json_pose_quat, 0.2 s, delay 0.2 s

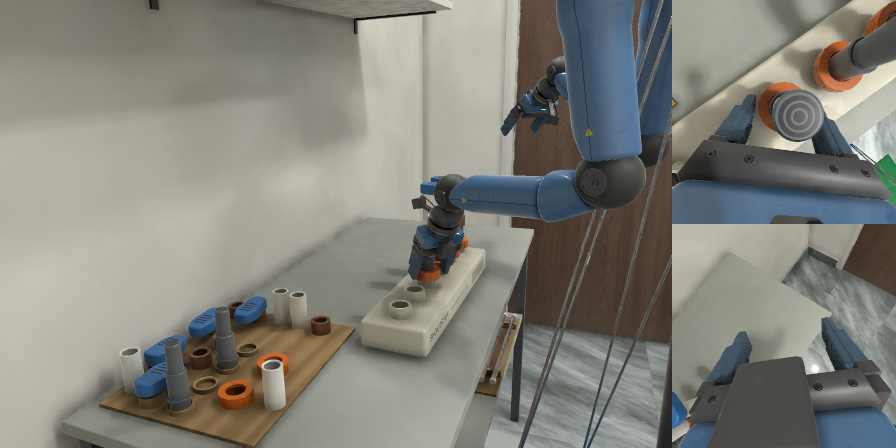R 489 -398 370, 65 -29 -71, -40 -91 0, 94. L 402 149 106, 41 -19 -89, -41 -91 0, 70. Base. Camera -314 1080 542, 71 -65 -27, -68 -73 -5
{"right": {"position": [0.489, -0.398, 0.370], "rotation": [0.079, 0.904, -0.191, 0.374], "gripper": 0.094}, "left": {"position": [0.402, 0.149, 0.106], "rotation": [0.049, 0.951, -0.206, 0.226], "gripper": 0.070}, "base": [0.000, 0.000, 0.000]}

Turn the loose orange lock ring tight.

{"left": {"rotation": [0.043, 0.958, -0.169, 0.228], "gripper": 0.057}}
